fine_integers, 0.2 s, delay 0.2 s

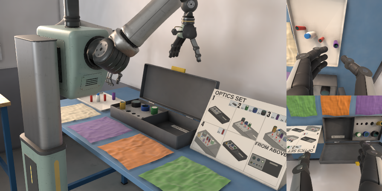R 502 -247 409, 0 0 -100, 0 100 0, 126, tips 0 -75 145, 23 74 147, 0 74 147, -23 74 147. L 589 409 131, -1 -1 -100, 100 -5 -1, 35, tips 0 27 145, 23 -25 147, 0 -25 146, -23 -26 147. Base. Camera -597 -1107 647, 66 69 -30, 72 -69 2
50196,-24708,40937,9,-31415,-2,12610,0,-7529,14510,2303,7362,14675,0,7361,14675,-2303,7362,14675,58852,40868,13080,-22746,-21633,165,3469,0,2690,14454,2303,-2549,14659,0,-2549,14644,-2303,-2562,14652,0,0,0

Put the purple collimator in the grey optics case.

50195,-24736,40929,8,-31417,-6,12610,0,-7528,14510,2303,7360,14675,0,7360,14675,-2303,7360,14675,59446,42013,9596,-22741,-21624,68,3455,0,2700,14446,2303,-2565,14655,0,-2565,14640,-2303,-2601,14649,-9,-4,0
